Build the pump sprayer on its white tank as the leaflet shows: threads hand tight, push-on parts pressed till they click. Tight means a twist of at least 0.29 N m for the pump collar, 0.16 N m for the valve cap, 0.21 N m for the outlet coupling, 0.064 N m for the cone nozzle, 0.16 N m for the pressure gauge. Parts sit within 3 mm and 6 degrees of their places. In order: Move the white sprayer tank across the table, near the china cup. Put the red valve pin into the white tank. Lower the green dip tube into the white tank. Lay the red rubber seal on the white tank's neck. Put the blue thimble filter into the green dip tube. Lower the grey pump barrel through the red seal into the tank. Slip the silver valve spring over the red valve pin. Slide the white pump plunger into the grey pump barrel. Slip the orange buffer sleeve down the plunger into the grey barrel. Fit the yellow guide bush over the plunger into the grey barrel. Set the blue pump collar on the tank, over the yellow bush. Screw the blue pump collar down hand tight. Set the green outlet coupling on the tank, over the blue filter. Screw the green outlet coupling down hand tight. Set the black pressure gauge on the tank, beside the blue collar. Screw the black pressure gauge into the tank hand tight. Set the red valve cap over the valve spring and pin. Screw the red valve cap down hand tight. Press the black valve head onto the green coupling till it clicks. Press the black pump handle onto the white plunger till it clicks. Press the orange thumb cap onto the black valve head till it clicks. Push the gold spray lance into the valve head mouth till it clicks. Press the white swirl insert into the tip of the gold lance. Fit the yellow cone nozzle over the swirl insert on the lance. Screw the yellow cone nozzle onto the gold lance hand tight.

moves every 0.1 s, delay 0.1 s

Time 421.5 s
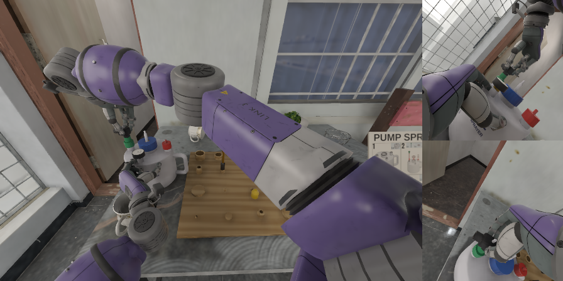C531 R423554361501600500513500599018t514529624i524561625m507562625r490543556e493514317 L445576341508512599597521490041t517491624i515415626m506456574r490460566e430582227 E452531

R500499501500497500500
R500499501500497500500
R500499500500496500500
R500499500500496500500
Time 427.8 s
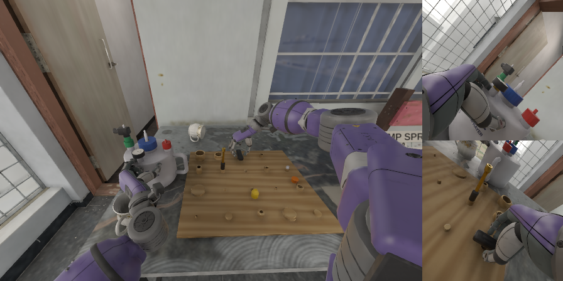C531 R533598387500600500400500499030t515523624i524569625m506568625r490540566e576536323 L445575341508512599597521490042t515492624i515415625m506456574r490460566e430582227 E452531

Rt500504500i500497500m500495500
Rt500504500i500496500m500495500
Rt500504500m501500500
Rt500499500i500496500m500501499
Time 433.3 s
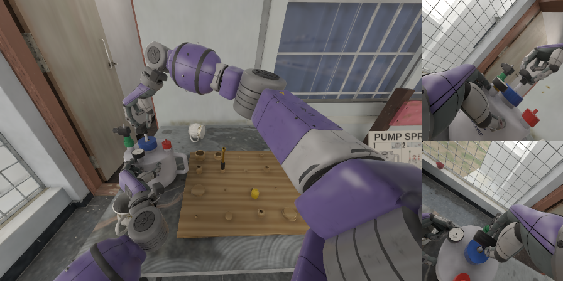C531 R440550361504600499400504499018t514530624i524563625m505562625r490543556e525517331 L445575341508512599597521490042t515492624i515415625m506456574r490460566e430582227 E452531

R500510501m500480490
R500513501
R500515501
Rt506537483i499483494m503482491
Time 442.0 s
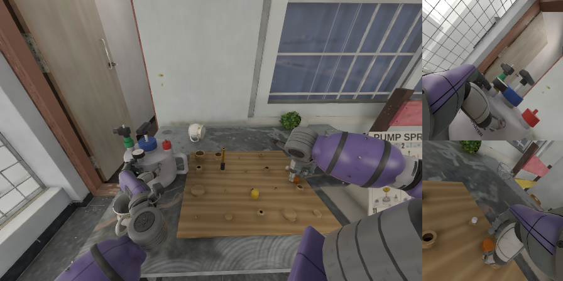C531 R581600350500600500585500553037t516520624i524572625m506572625r490540566e610547280 L445576341508512599597521490042t515492624i515415625m506456574r490460566e430582227 E452531

Rt500503500i500496500m500495500 Li498501500
Rt500503500i500496500m500495500
Rt500504500i500496500m500495500
Ri500496500m500495500
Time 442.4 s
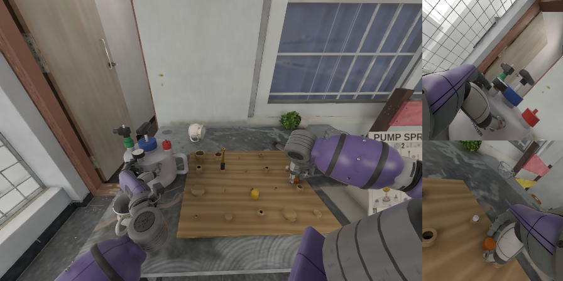C531 R581601350500600500585500553028t515523624i524567625m506566625r490540566e610547280 L445576341508512599597521490042t515492624i515414625m506456574r490460566e430582227 E452531

Rt500504500i500496500m500495500
Rt500504500i500496500m500495500
Rt500501500i500496500m500497500
Rt500499500i500495500m500500499
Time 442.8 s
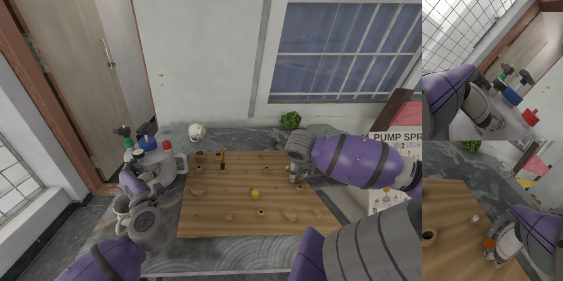C531 R581601350500600500585500553021t515526624i524562625m506561626r490540566e610547280 L445576341508512599597521490042t515492624i515414625m506456574r490460566e430582227 E452531

Rt501510498i499497499m500495498
Rt502522494i498494497m500491496r500500497
R499498500t502523493i498493497m499490496
R499492500i499491497m499490496r500500497
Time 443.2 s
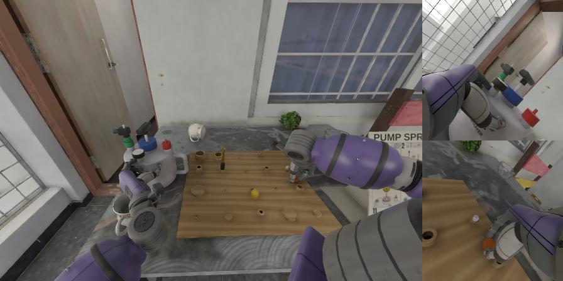C531 R581601350500600500585500553018t516528624i523562625m506560625r490540563e610547280 L445576341508512599597521490042t515492624i515414625m506456574r490460566e430582227 E452531

R498485501t501519494i499490497r500500497
R494481503500499500500m500489496
R486480507500497500500r500500497
R476481513500494500500e494486522 Li498502500
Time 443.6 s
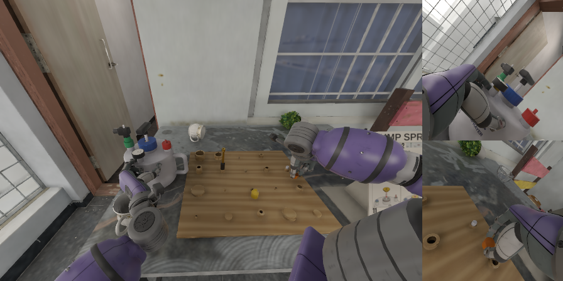C531 R578593351500600500583500555018t515528624i524562625m506560626r490540560e609545282 L445576341508512599597521490042t515492624i515414625m506456574r490460566e430582227 E452531

R467482517500492500500m500489495r500501497e489486530
R459482519499491500500e484490536
R455482519500490500500e479491538
R453482519500489500500r500501498e477491537
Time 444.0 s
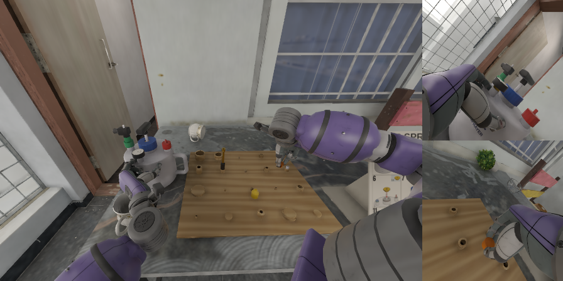C531 R564586358500600500577500564018t515528624i524562625m507560626r490541557e605541293 L445575341508512599597521490042t515492624i515415625m506456574r490460566e430581227 E452531

R454481518500490500500
R453481516500489500500
R453482515500489500500
R453482514500490500500
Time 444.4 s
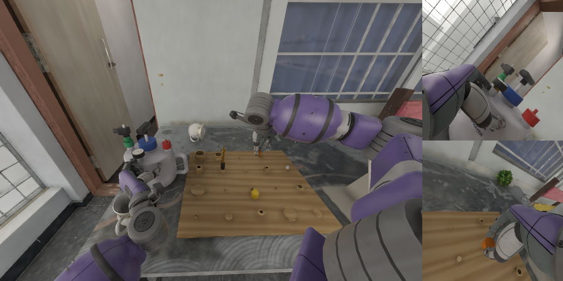C531 R540576366500600500563500577018t515528624i524562625m507560626r490542556e591534312 L445575341508513599597521490042t515492624i515415625m506456574r490460566e430582227 E452531

R453481512500490501500t501521494i498490497m499488494r499501500
R452481511500489501500
R452481509501489500500
R451481508501489500500
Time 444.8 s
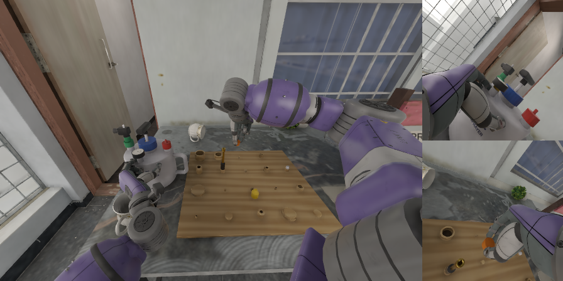C531 R522569371500600500552500585018t515528624i524561625m507559625r489543556e581530320 L445575341508513599597521490042t515492624i515415625m506456574r490460566e430582227 E452531

R452481506500489501500t502523492e466483515
R451481505500489501500t502524492i498489496m499488494e466480513 Li497501500
R453481504500490500500t502525491m499487494
R452481503500489500500i498488496
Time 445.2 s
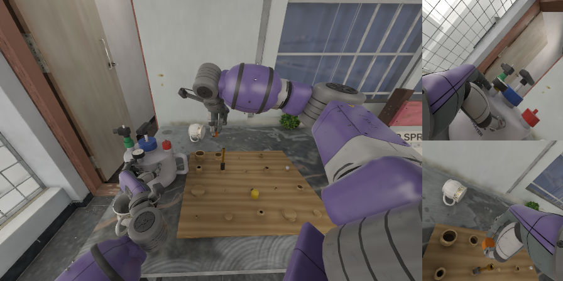C531 R501560373500600500537500593017t515528624i524561625m507559625r489543556e565523328 L445575341508512599597521490042t515492624i515414626m506456574r490460566e430581227 E452531

R450480501501489500500
R451481499501489500500t502526491m499486493
R451481498500489501500 Li498501499
R452482497500489501500t502527490i498487495m498485493e463484500
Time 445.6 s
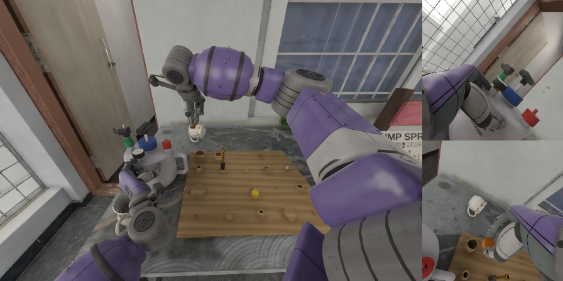C531 R479551373500600500521500598017t515528624i524562625m507560625r489543556e548517332 L445575341508512599597521490042t515492624i515415626m506456574r490460566e430582227 E452531

R452482495500490500500
R451480493500490500500
R450482492500489501500
R451484491501489501500
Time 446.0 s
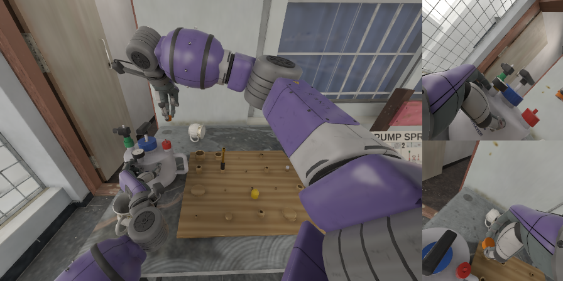C531 R457543370501600499505501600016t515529624i525562625m505558625r489543556e531511331 L445575341508512599597521490042t515492624i515414625m506456574r490460566e430582227 E452531

R451488490501489501500
R451494488500489500500i496486495m500489494
R453499487500490500500
R458502488501491501500 Li498502500
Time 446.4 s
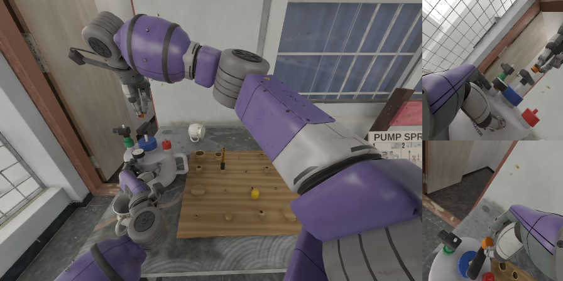C531 R436539365501600499488501599014t515529624i524562625m505555624r489543556e513508326 L445575341508512599597521490042t515492624i515414625m506456574r490460566e430582227 E452531

R468504491501493501500
R479508494500496501500i497484494m501492496
R487508496500497501500
hold
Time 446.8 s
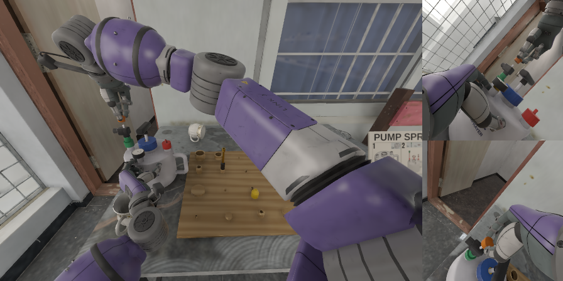C531 R423541362500600499479501598015t516530624i524563625m505555624r489543556e501510321 L445575341508512599597521490042t515492624i515415625m506456574r490460566e430582227 E452531

R499501500
hold
Li498502500
R500501500501500499500
R500501500501500497500
R500501500502500496500
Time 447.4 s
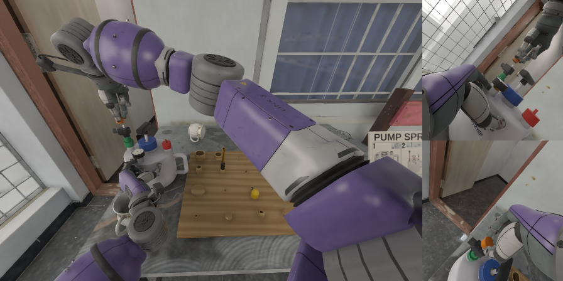C531 R422541361500600500478500598015t516529624i524563625m506556624r489543556e500510321 L445575341508513599597521490042t515492624i515415625m506456574r490460566e430582227 E452531

R500502500502501496500
R500502500502501496500
R500502500502500496500
R500502500502500496500t500526490m500492496 Li497501500
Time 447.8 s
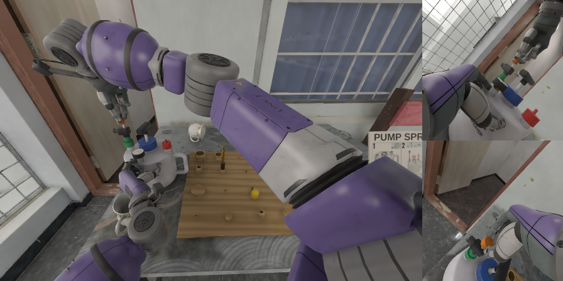C531 R423542361506600503479498598015t516529624i524563625m506556624r489543556e498510320 L445575341508513599597521490042t515492624i515415625m506456574r490460566e430582227 E452531

R500502500502500495500
R500502500502500496500
R500502500502500496500
R500502501502500497500t503512495i500494498m499493497
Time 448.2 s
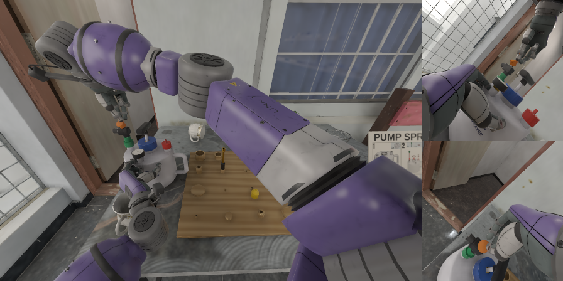C531 R423543361512599506479497598000t515544619i522553622m506551622r489543556e495510318 L445575341508512599597521490042t515492624i515415626m506456574r490460566e430582227 E452531

Rt503511496
Rt500491505i502505503m501502503r501497510
R500501500t499493505i501503503m501502504
Rt499495504i500501502m501500503
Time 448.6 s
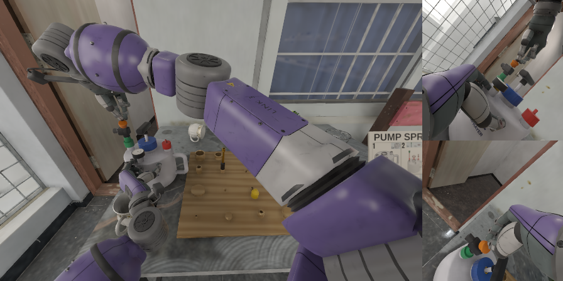C531 R423543361515599508479495598000t516544620i523554623m505550623r490542558e494510317 L445575341508512599597521490042t515492624i515414626m506456574r490460566e430582227 E452531

Rt500501502i500497501 Li498501500
Rt500504500i500495500r500500501
Ri500498499m500498499
Rt501508497i499496498m500496498r500500499
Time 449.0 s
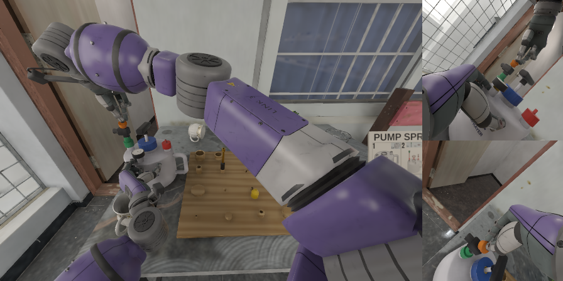C531 R423543361515599508479495598000t515540625i524554626m506551625r490540566e494510317 L445575341508512599597521490042t515492624i515414626m506456574r490460566e430582227 E452531

R499502501t501508497m500495498r500501498
R498503501r500500497
R497504502i499497499r500500498 Li498502499
R497504502
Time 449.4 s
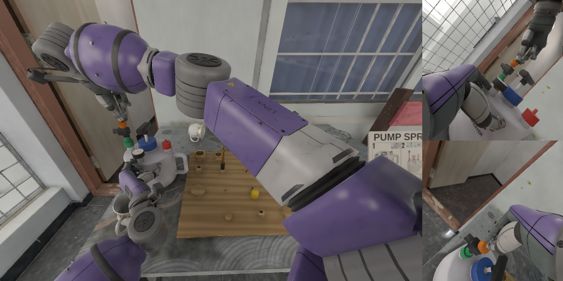C531 R423543362515599508479495598000t515541624i524552625m507549625r490541564e494510317 L445575341508512599597521490042t515492624i515414626m506456574r490460566e430582227 E452531

R497504502
R497505503
R497505503
R497505503
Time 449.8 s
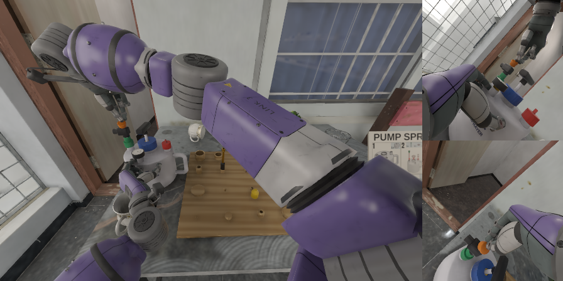C531 R422543362515599508479495598000t515541624i523552625m507549625r490540563e493510317 L445575341508512599597521490042t515492624i515414625m506456574r490460566e430582228 E452531

hold
Rm499498499
Rt500508497i499497499m499497498r500501499
Rt501509497m499496498
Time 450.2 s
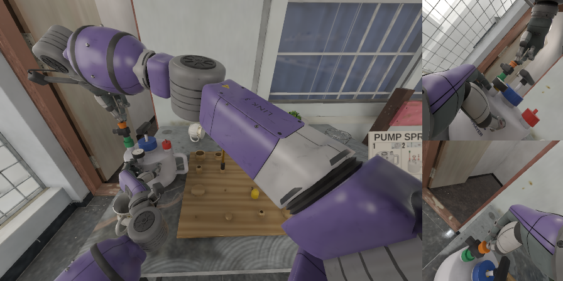C531 R422544363515599508479496598000t515542624i523552625m506549625r490540563e492511316 L445575341508512599597521490042t515492624i515414625m506456574r490460566e430582227 E452531

Rt501510497i499496499r500501498
R500503501t501511496m500495497
R500505500t501512496i499495498 Li498502500
R500507500t501513495m500494497r500500499
R499509501t502513495i499494498m499494497
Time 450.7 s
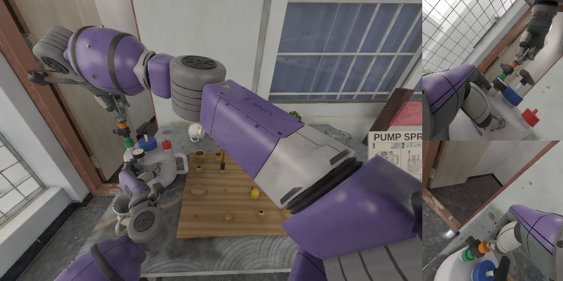C531 R422544363515599508479495598000t515544623i523551625m506550625r490542561e492511316 L445575341508513599597521490042t515492624i515414625m506456574r490460566e430582227 E452531

R499510501r500500499
R500512501t501507498i499496499m499494498
Rt501505498i499498498m500497498
Rt501506498i499497499m500496498r500500501
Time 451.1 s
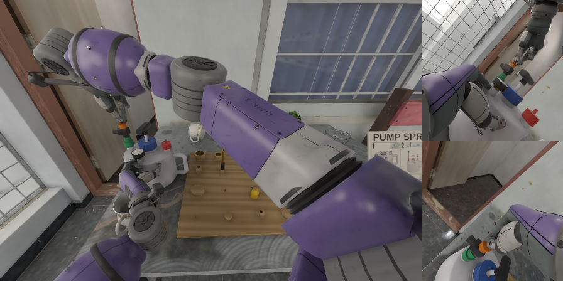C531 R421544362514599508479495598000t515545623i524552625m506550625r490542560e492511317 L445576341508513599597521490042t515492624i515414625m506456574r490460566e429582228 E452531

Rt501507497i499496498
Rt501504499i499497499
Rr500499501 Li499503500
R499509502
R499505502
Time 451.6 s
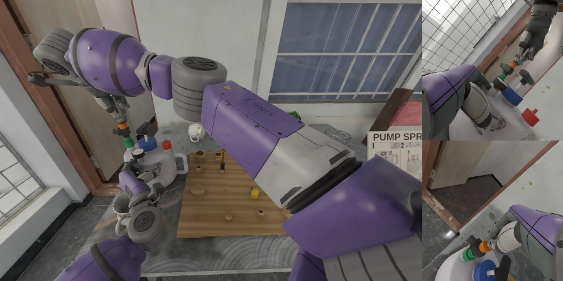C531 R422544362514599508479495598000t514545623i523553625m506551626r490541561e492511317 L445576342508513599597521490042t515492624i515414625m506456574r490460566e429582228 E452531

R500501503m500496498r500500501
R500498502t501506498i500496499m500496498
R499497501t501507497m500495497r500501500 Li498503500
Rt501509496i499495498
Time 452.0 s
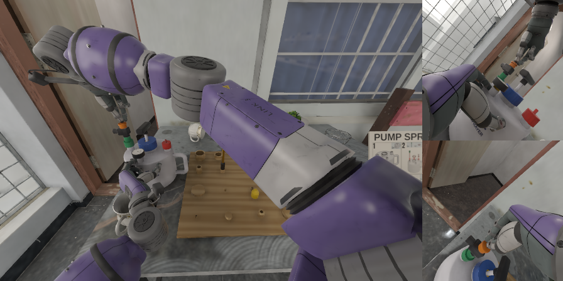C531 R422544363515599507479496598000t515544624i524552625m506550625r490541562e492511316 L445576341508513599597521490042t515492624i516415625m506456574r490460566e430582227 E452531

Rt501510496m500495497r500500499
R500500501t501511496i498495498m499494497r500500499
Rt501510496i499495498m499495497r500500497 Li497502500
Rt500501500i500499500m500499500
Rt500499500i500501500m500501500e501496499
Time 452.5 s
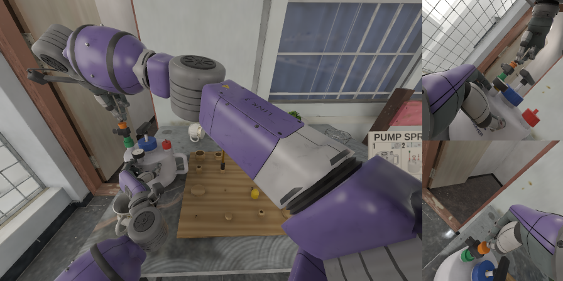C531 R422543363515599508479496598000t516544623i523552625m506549625r490541560e492511316 L445576341508513599597521490042t515492624i515415626m506456574r490460566e430582227 E452531

R500500500499500501500t500492501i501507501m500508501r500500502
Rt499483501i501515501m500517501r500499505
R500501500499500502500t499480500i500518500m500520500r500499506
R500501500499500502500t500485500r500499505
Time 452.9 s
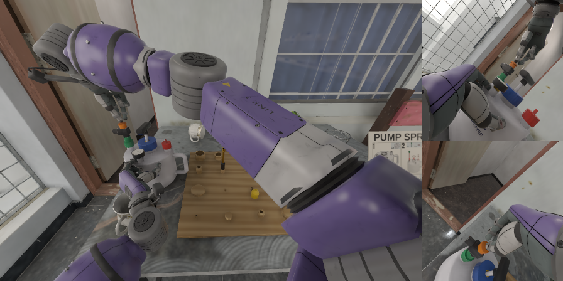C531 R422543363514599507479496598007t515536624i524559626m506558626r490541561e492510316 L445575341508512599597521490042t515492624i515415626m506456574r490460566e430582227 E452531

R501500500499500502500t500493500
R500500500499500502500
R500500499498500502500 Li498501499
R500501499498500502500
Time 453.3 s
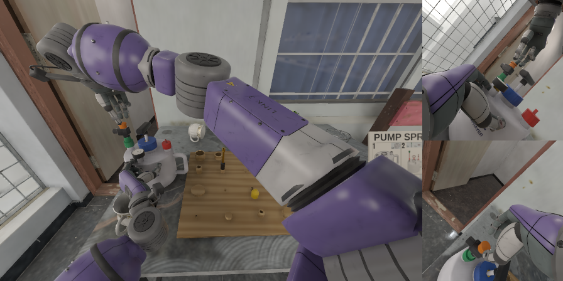C531 R422543362511599506479497598035t515522624i524572625m506572625r490540566e494510317 L445575341508512599597521490042t515492624i515415626m506456574r490460566e430582227 E452531

R501500500499500502500
R501500500499500502500
R500500500499500502500
R499500500499499502500 Li498502500
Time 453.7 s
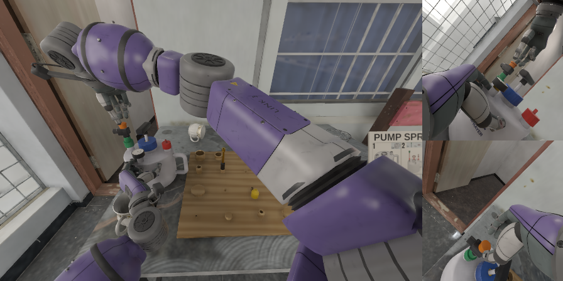C531 R422543362508600504479498598035t515522625i524572625m506572625r490540566e496510318 L445576341508512599597521490042t515492624i515414625m506456574r490460566e430582227 E452531

R500500500499499502500
R501501500499500502500
R501501500499500502500
R500500500499500502500 Li498502500
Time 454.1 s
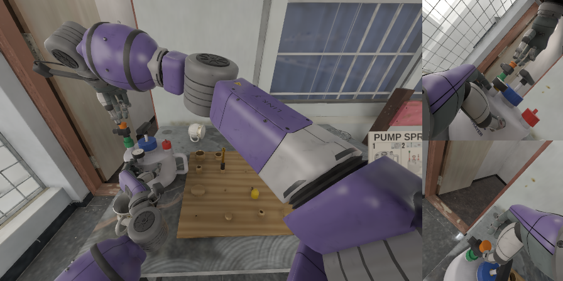C531 R422543361504600502478499598035t515522625i524572625m506572625r490540566e498510320 L445576341508513599597521490042t515492624i515414625m506456574r490460566e430582227 E452531

R500500499499500502500
R500501499499500502500
R500500500499500502500
R500500500
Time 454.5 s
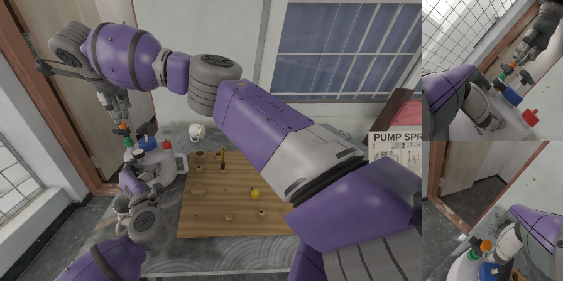C531 R422543361501600501478499598035t515522625i524572625m506572625r490540566e500510321 L445576341508512599597521490042t515492624i515415625m506456574r490460566e430582227 E452531

R500500500499501501500
Li498502500
R500501500500500500500
R499503500
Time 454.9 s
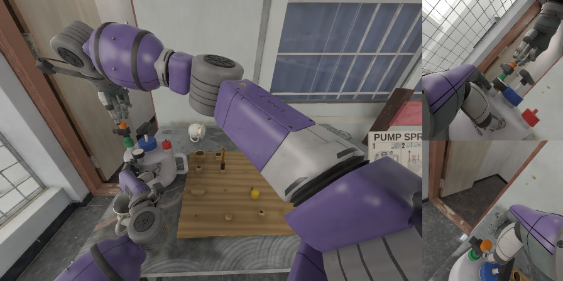C531 R422543361500600500479500598035t515522625i524572625m506572625r490540566e500511321 L445576341508512599597521490042t515492624i515415625m506456574r490460566e430582227 E452531

R499506501
R500509501
R500510500 Li498501500
R500508500
